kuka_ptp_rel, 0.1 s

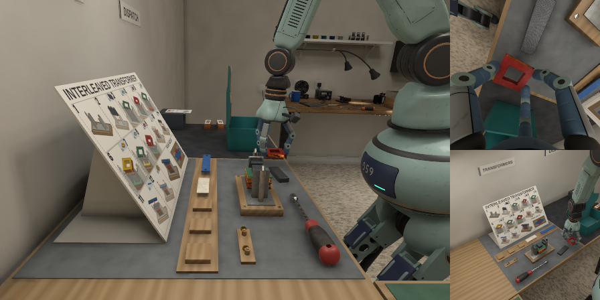R joints 18 23 131 13 15 -24, 335 -116 57, 5 -1 -100, 99 -10 5, 50, tips 0 -55 147, 19 12 149, -18 12 149. Torso joints 264. Base. Camera 575 658 311, -13 -94 -31, -99 13 3

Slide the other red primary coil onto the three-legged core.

PTP_REL {A1 -2.60, A2 -1.96, A3 -0.52, A4 -2.08, A5 1.97, A6 4.37}
GRIP(35.3)
